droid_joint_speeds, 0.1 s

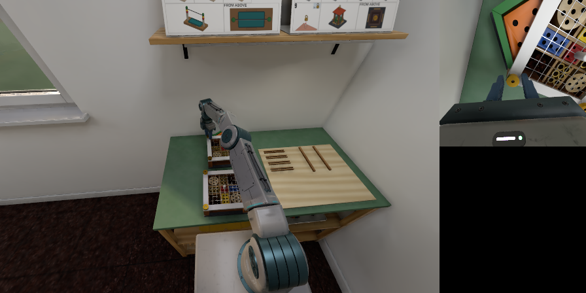R joints -4 78 39 30 -39 78 -98, 764 163 94, -1 0 -100, -86 -51 1, 35. Torso joints 559. Base. Camera 4 144 772, 69 -5 -72, -7 -100 0

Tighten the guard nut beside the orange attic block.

[-0.01, 0.01, 0.00, -0.01, 0.00, 0.01, 0.00, 0.68, 0.000, 0.000, 0.000, 0.00]
